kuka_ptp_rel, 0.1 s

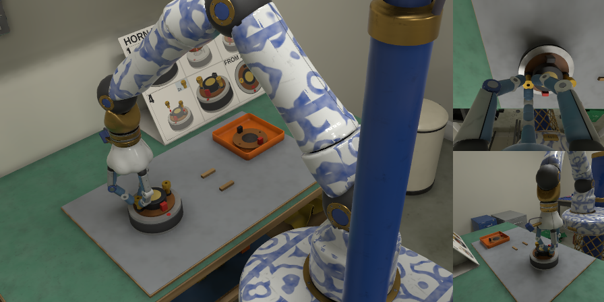R joints -5 35 14 100 -11 46 143, 517 130 88, -1 0 -100, -49 -87 0, 13, tips 0 -14 146, 12 7 146, -13 8 146. Torso joints 527. Base. Camera -289 537 834, 63 -51 -59, -66 -75 -5

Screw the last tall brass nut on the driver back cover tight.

PTP_REL {A1 -0.37, A2 -0.14, A3 -0.62, A4 0.17, A5 0.60, A6 -0.24, A7 2.02}
GRIP(0.4)
